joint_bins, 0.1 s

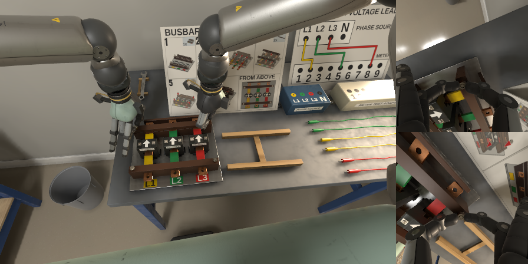R joints 114 20 -126 104 -58 15 -148, 513 -107 66, 0 1 -100, 76 -65 0, 8, tips 0 -15 129, 23 102 130, 0 11 131, -23 101 130. L joints 105 27 -115 101 -70 10 -46, 522 134 65, -1 0 -100, 87 -49 -1, 8, tips 0 14 128, 23 -97 134, 0 -12 130, -23 -98 133. Torso joints 727. Base. Head -9 56. Camera 126 -11 591, 55 -9 -83, -16 -99 0

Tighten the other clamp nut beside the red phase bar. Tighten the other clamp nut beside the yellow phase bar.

125 129 132 127 124 126 151 0 128 128 128 128 126 129 128 128 128 128 127 129 130 128 126 130 130 127 108 0 128 126 127 128 130 130 128 128 128 128 130 130 128 128 128 128 128 128
